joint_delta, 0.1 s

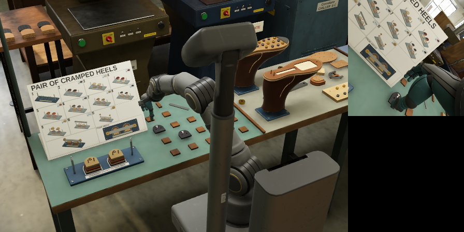R joints -24 31 -21 89 12 25 0, 606 83 123, -1 0 -100, 100 2 -1, 59, tips 13 3 104, 18 75 105, 3 75 105. Torso joints 522. Base. Camera -726 586 1133, 74 -34 -59, -43 -90 -2

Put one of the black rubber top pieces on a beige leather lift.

R607555563467544469410501t500500500m500500500 B500500500
